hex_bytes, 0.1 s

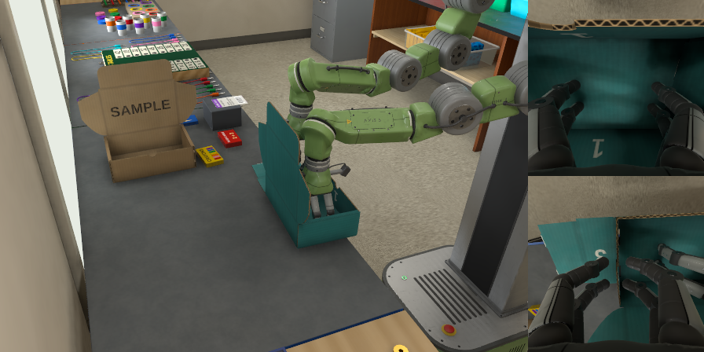R 86 689 1127, -7 100 -1, 29 1 -96, 23, tips 19 -17 145, 18 22 145, -18 17 144, -18 -18 145. L 129 758 979, -1 100 0, 29 0 -96, 101, tips 18 58 147, 18 -59 146, -18 -58 146, -18 59 146. Base. Camera 1534, 0 55 84, 100 0 0

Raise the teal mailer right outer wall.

8B679A7CB8186F08649B080080080080080080080080080080081280380080080080080080039980080080080080080D8008008008007EF7FB800800800
